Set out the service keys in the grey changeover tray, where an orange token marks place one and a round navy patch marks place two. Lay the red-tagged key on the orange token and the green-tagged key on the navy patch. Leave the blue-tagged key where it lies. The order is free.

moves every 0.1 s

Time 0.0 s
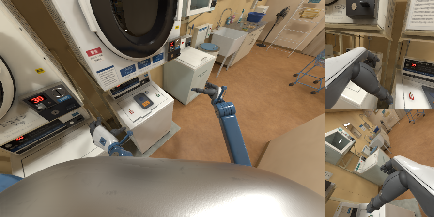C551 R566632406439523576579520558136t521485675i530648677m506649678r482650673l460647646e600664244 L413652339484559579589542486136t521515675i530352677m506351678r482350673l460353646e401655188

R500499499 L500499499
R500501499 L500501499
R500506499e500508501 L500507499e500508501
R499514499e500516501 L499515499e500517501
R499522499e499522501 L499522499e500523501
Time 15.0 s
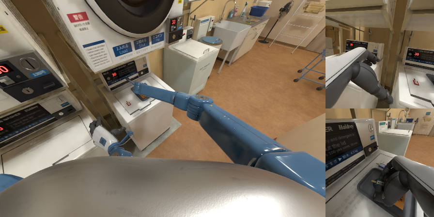C551 R442675446455583534558498582010t525543655i525586657m509562596r486559585l470557577e542606335 L414652339485559579589542486136t521515675i530352677m506351678r482350673l460353646e401655187

hold
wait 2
Rr500500501l500500501
R501498499t500501500i500499500
Rt500499500i500501500r500500499l500500499
Rr500500499l500500499
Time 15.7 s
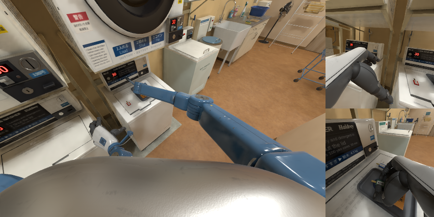C551 R442675446455583534558498582010t525543655i525586657m509562596r486559585l469557577e542606335 L414652339485559579589542486136t521515675i530352677m506351678r482350673l460353646e401655187

Ri500501500
Rt500497500i499505500m500500503r500500503l501500502
Rt499495500i499508500m500499505r500499506l500500504
Rt499492500i499510500m500499505r500499507
Rt499492500i499508500m500500505r500498504l500500502
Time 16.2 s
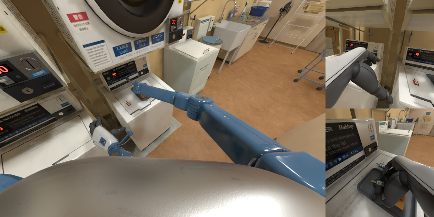C551 R442675446455583534558498582020t524537655i524595657m509561601r486558590l469557580e542606335 L414652339485559579589542486136t521515675i530352677m506351678r482350673l460353646e401655187

Rt499496500i499505499m500501504r500500503l501500502
Rm500501503r500500502l501500502
Rt500501500l501500502
Li498500500m500518500r500507501l500501500
Rl500499501 Li495500500m500556486r500539498l502521508
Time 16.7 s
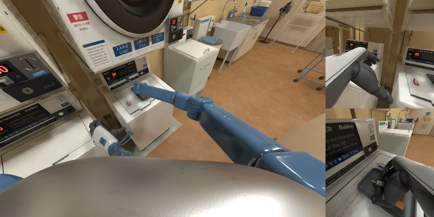C551 R442675446455583534558498582026t523533655i523600656m509562605r486557594l469557583e542606335 L414652339485559579589542486136t521515675i529351677m506356678r482352673l460354646e401655187

Rl500499501 Li493500499m502578452r502583467l507564502
Li494500499m503559433r503578431l510586467
Rl501499501 Lm503525449r502541429l506561435
Lr501507461l502520444
Lm500501494r501500489l500500474
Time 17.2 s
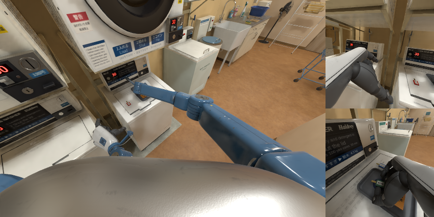C551 R442675446455583534558498582026t524533655i523600656m509562605r486557594l470555584e542606335 L414652339484559579590542486099t521516675i521352676m509438608r485443597l469446593e402655187

Lm500500498r501500497l501501495
Ll501500497
R501494498 L501499500t500497501i500510502l501499497
R502485497 L502499502500499499500t500494501i500514502
R507474496 L503498506500498499500t500491501i500514501
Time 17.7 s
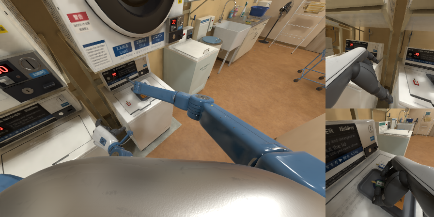C551 R442673446455583534558498582026t524533655i523600656m509562605r486557594l470555584e543605336 L414652339485559579590542486091t522512676i522362678m509438606r486443594l470445585e402655188

R516464494e525487509 L505498510499497498500t500490500i500511500
R527460491e538481512 L507498514499496497500t500490500i500510500e515516526
R537463487500501501500e548484510 L510498517499495497500t500490500i500510500e509518537
R545472483499502501500e553492504 L510498521498494496500t500490500i500510500e510520546
R550479482499502501500e554497499 L511498526497493495500t500490500i500510500e511520556
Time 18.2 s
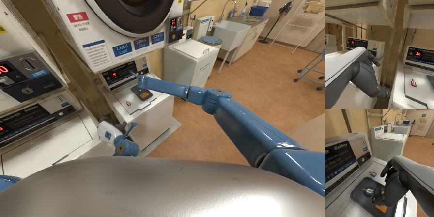C551 R454657441455582536560497580026t524533655i523600656m509562605r486557594l470555584e564599340 L416652346482561577592538492068t522497677i522378678m509438606r486443594l470445585e408663202

R551484482499502501500e554499495 L512498530497493494500t500489500i500510495e508518565
R552488481500503501500e553500492 L513499532497492494500t500489500i500510488e507515570
R552490481500503502500e552500489 L513499534496491494500t500490498i501509483e520513566
R553491481500502502500e551500486 L512499534496491494500t500491493i502509485e535510558
R554491481499502501500e550499484 L512500534496491494500t500490485i501504491e542507552
